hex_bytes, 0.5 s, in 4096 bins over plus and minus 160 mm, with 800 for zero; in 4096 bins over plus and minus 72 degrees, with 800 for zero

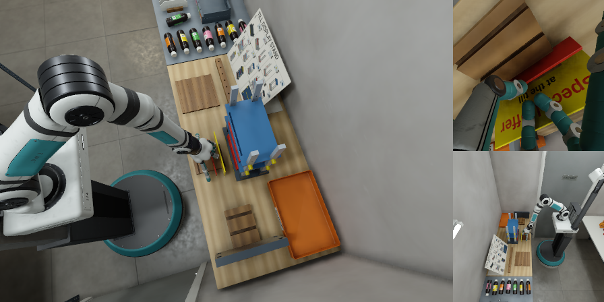R -43 960 292, 37 93 10, 89 -38 24, 16, tips 0 -16 146, 111 -36 131, 9 13 146, -10 13 147, -109 -36 133. Base. Camera 1026, 3 95 31, 100 -3 0

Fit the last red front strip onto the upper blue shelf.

7F87C28F37F7807802E66800800800800800800800800800800800800800800800800800800
